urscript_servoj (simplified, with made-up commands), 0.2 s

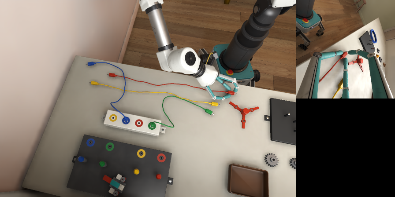R joints 81 100 -111 114 -36 45 136, 387 -282 800, 21 76 -62, 92 7 39, 22, tips 0 -18 199, 14 8 200, -15 9 199. Torso joints 256. Base. Camera 690 -656 1556, -38 3 -93, 11 99 -1
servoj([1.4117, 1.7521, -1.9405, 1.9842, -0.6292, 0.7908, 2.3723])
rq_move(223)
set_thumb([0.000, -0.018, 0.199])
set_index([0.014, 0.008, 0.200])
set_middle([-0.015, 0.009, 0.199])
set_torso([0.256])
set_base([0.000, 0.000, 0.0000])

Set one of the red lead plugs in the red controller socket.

servoj([1.4049, 1.7438, -1.9517, 1.9775, -0.6187, 0.7786, 2.3525])
rq_move(234)
set_thumb([0.000, -0.013, 0.198])
set_index([0.008, 0.004, 0.198])
set_middle([-0.009, 0.006, 0.197])
